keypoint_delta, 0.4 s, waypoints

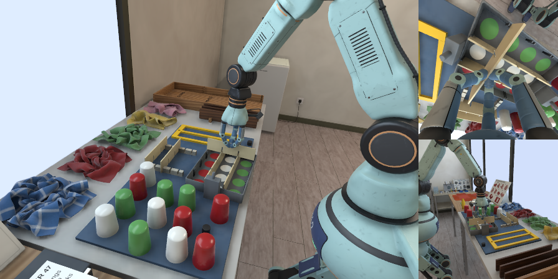R 115 427 777, -1 100 0, -33 -1 -94, 0, tips 0 -9 145, 5 5 144, -5 5 146. Base. Camera 1331, 4 47 88, 100 -8 0

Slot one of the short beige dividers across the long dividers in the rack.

R500542499512500539486499465t500528480i468480468m533479465 B500500500
